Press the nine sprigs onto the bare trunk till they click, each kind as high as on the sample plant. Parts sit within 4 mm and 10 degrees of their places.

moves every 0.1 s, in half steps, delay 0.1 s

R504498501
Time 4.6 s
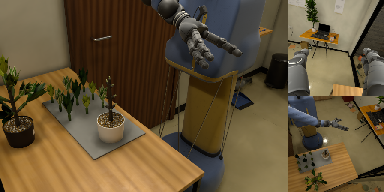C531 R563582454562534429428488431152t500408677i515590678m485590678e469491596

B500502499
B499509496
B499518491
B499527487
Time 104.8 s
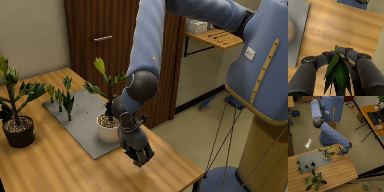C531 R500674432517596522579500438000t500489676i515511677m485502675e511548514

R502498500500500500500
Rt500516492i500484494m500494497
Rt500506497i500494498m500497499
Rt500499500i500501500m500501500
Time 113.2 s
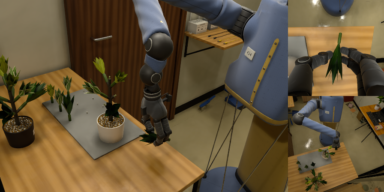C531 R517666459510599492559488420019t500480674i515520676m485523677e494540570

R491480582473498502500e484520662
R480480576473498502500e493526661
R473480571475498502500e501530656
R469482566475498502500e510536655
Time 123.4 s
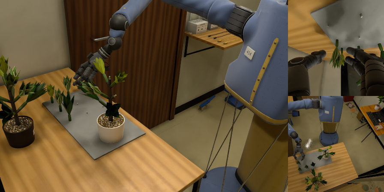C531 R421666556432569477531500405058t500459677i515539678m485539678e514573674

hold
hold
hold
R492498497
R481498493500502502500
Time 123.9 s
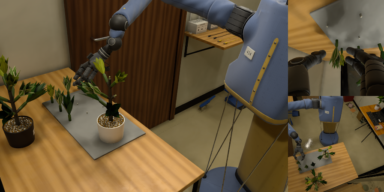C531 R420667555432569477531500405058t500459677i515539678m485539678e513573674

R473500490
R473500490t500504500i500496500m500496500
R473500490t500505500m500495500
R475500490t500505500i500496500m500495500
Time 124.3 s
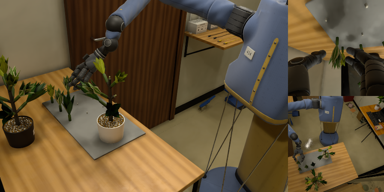C531 R414667554431569478530500405054t500461677i515537678m485538678e511573670

R479500491t500505500i500496500m500495500e490500486
R485500494t500505500i500496500m500495500e493500491
Ri500496500e498502498
R500496498t500503499i500498500
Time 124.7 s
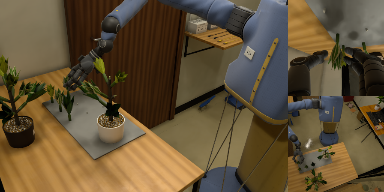C531 R409668552431569478530500405041t500468677i515532678m485531678e509573668

Rt500509498i500494499m500493498
Rt500504500i500496500m500495500
Rt500503501i500496501
Rt500497501i500497501m500502501
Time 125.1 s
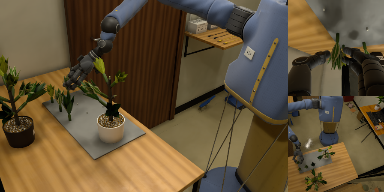C531 R409668552431569478530500405033t500473676i515528678m485527678e509573667

Ri500496500
Ri500495500
Ri500495500
Ri500495500
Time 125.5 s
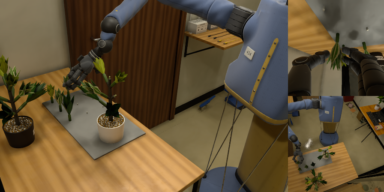C531 R409668552431569478530500405034t500470677i515523678m485529678e509573667

Rt500505499i500497499m500496499
Rt500511497i500494498m500491498
Rt500512496i500493497m500491497
Rt500511497i500490497m500492498
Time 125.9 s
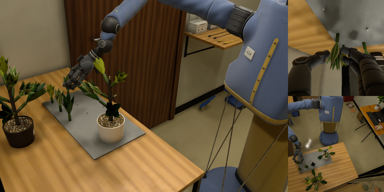C531 R409668552431569478530500405029t500473676i515523678m485526678e509573667

Rt500512496i500488496m500491497
Rt500514496i500486495m500489497
Rt500514495i500485495m500488497
Rt500514495
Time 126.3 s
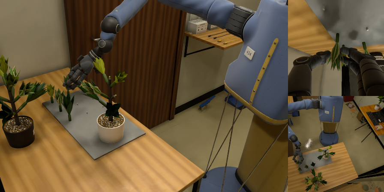C531 R409668552431569478530500405025t500475675i515522678m485524677e509573667

Rt500514495i500485495
R504488501
R504480501
R502470498t500515495i500485494m500489496
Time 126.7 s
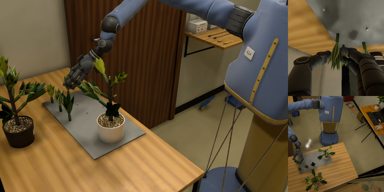C531 R409667552431569478530500405024t500476675i515521678m485523677e509572668

R504462499t500517494i500483494m500487496
R511452492496498501500t500516495i500484494
R521444485492494501500t500514495i500486495m500489496e517492521
R535434473486488500500e527492533
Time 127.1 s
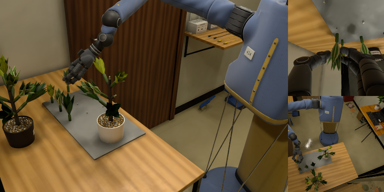C531 R412657551431568474532497405026t500475676i515521678m485524678e512570671

R549430459480484501500
R558434453478482500500t500516495i500484495m500487496
R560440451476480500500t500519493i500483493m500485495
R561446447475480502500t500521492i500480492m500483494e532520542
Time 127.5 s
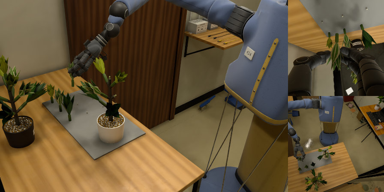C531 R423643540435562455544482412026t500474676i515522678m485524678e518571679

R563452445473480502500t500522492e529522537
R568456442473478502500e527528535
R568460442473478502500e524528530
R568464442473478502500e519528523
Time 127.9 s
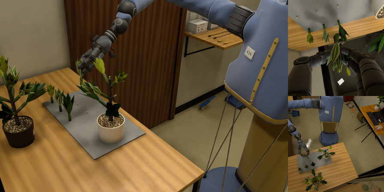C531 R437633528443551435557467424026t500475676i515522678m485524678e523575685

R570466442473478502500e515528519
R572470445473478502500e515530521
R572468443471478503500e508530511
R570470444473480504500e503528507
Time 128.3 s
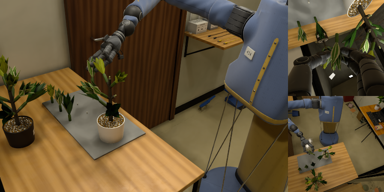C531 R453626515454535419568455442026t500475676i515522678m485524678e525580688

R565474448475480502500e498524500
R556478452477482502500e494520497
R545484461481486503500
R533492471486490502500
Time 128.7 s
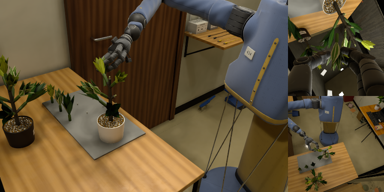C531 R464621505463521409574448458026t500475676i515522678m485524678e523583686

R522500479490492500500
R512500488t500519493i500481493m500484495
Rt500515495i500485494m500488496
hold
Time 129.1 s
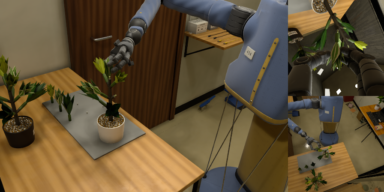C531 R467621502466517407576447463026t500474676i515522678m485524678e522585685

Rt500515495
hold
R503500496496500501500
R503502492494502501500
R503504492492502501500
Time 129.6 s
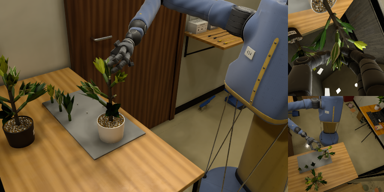C531 R467622501466515407576446464027t500474676i515522678m485524678e521586685

R505504493492502501500
R505504493494502501500
R505504493496502501500
R505502493
